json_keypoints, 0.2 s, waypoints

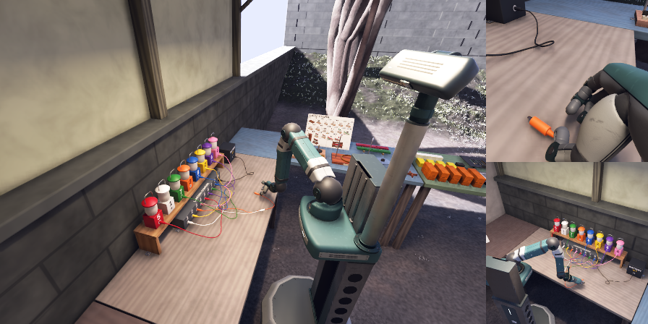R 310 -466 789, 57 -14 -81, -23 -97 0, 11, tips 18 29 106, 17 65 108, 6 44 74. Base. Camera 374 785 1752, 4 -86 -51, -100 -6 2
{"arm": {"points": [241.4, -449.0, 886.5, 313.3, -450.6, 789.2, 306.1, -480.6, 789.3], "thumb": [17.6, 28.7, 106.3], "index": [17.4, 65.5, 108.0], "middle": [6.4, 43.7, 74.2]}, "base": [0.0, 0.0, 0.000]}

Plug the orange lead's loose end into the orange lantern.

{"arm": {"points": [261.8, -456.9, 869.4, 333.7, -456.5, 772.1, 327.3, -486.9, 772.2], "thumb": [17.7, 28.4, 106.2], "index": [17.3, 65.2, 108.0], "middle": [6.4, 43.8, 74.4]}}
